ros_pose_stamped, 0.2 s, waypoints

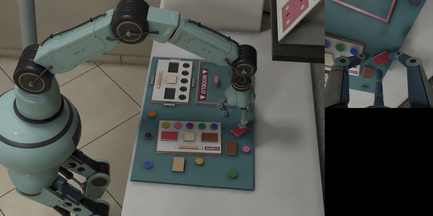R 599 -87 70, 0 1 -100, 94 -34 -1, 51, tips 0 -34 147, 29 17 147, -29 17 147. Base. Camera 344 -1211 1408, 1 66 -75, 100 -4 -3
pose: {position: {x: 0.5991, y: -0.0874, z: 0.0699}, orientation: {x: -0.820, y: -0.573, z: 0.000, w: 0.004}}
gripper: {position: 0.0511}
thumb: {thumb_x: 0.0000, thumb_y: -0.0338, thumb_z: 0.1466}
index: {index_x: 0.0292, index_y: 0.0166, index_z: 0.1470}
middle: {middle_x: -0.0289, middle_y: 0.0167, middle_z: 0.1469}
base: {forward: 0.0000, left: 0.0000, turn_left: 0.000}

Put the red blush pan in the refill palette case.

pose: {position: {x: 0.6111, y: -0.0989, z: 0.0640}, orientation: {x: -0.822, y: -0.569, z: -0.002, w: -0.002}}
gripper: {position: 0.0512}
thumb: {thumb_x: 0.0000, thumb_y: -0.0339, thumb_z: 0.1466}
index: {index_x: 0.0292, index_y: 0.0167, index_z: 0.1470}
middle: {middle_x: -0.0289, middle_y: 0.0167, middle_z: 0.1468}
